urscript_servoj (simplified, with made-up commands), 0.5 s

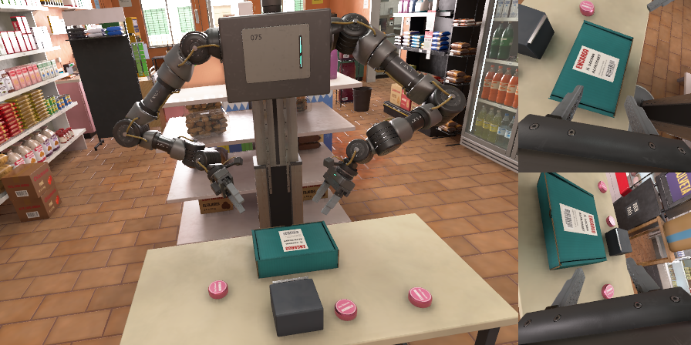R joints 4 51 -82 124 38 -26 -51, 326 -166 184, 70 49 -52, 59 2 81, 70. L joints 42 43 -86 117 -36 -25 50, 346 95 166, 8 -61 -79, -99 -14 0, 70. Torso joints 929. Base. Camera 1276 -119 736, -91 2 -42, 6 99 -8
right: servoj([0.0648, 0.8898, -1.4331, 2.1705, 0.6670, -0.4612, -0.8830])
right: rq_move(92)
left: servoj([0.7265, 0.7537, -1.4954, 2.0335, -0.6225, -0.4417, 0.8773])
left: rq_move(93)
set_torso([0.929])
set_base([0.000, 0.000, 0.0000])

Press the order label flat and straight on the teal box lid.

right: servoj([0.0671, 0.8921, -1.4322, 2.1722, 0.6644, -0.4631, -0.8798])
left: servoj([0.7574, 0.8903, -1.4776, 2.1203, -0.6449, -0.3789, 0.8890])
set_torso([0.928])
set_base([0.000, 0.000, 0.0002])
